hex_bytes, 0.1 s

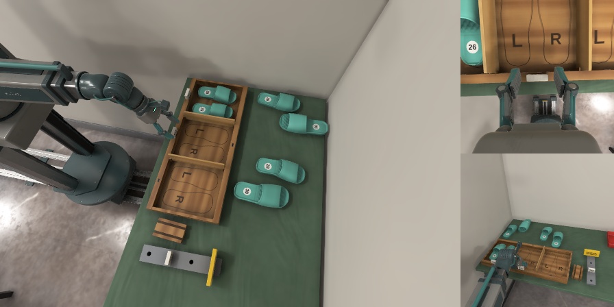R -216 726 439, 52 85 -11, -20 0 -98, 56. Base. Camera 810, 0 91 42, 100 0 0

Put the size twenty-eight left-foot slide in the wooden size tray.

9078238708008008002D7800800800
